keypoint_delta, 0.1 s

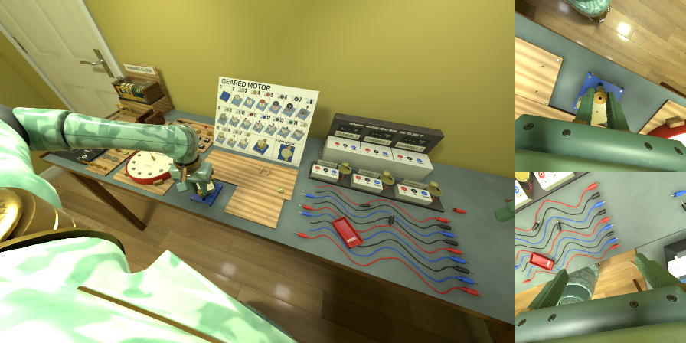R 526 300 128, 0 100 0, 87 0 -49, 110. L -191 470 335, 0 100 0, -99 0 12, 20. Base. Camera 532, 0 74 67, 100 0 0

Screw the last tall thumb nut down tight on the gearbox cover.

R500500500 L500500500524501508477501494 B500500500
